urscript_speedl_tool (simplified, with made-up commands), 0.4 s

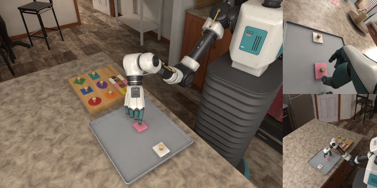R -14 600 571, 0 100 0, 3 0 -100, 28, tips 15 17 124, 15 76 125, 6 43 74, -10 40 66, -22 39 59. Base. Camera 662, -1 64 77, 100 1 0

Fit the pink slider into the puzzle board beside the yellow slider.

speedl(in_tool([0.001, 0.004, 0.018, 0.00, 0.00, 0.01]), a=5)
rq_move(185)
set_thumb([0.000, 0.006, 0.000])
set_index([0.000, -0.006, 0.000])
set_middle([0.000, 0.000, 0.000])
set_ring([0.000, 0.000, 0.000])
set_little([0.000, 0.000, 0.000])
set_base([0.000, 0.000, 0.000])
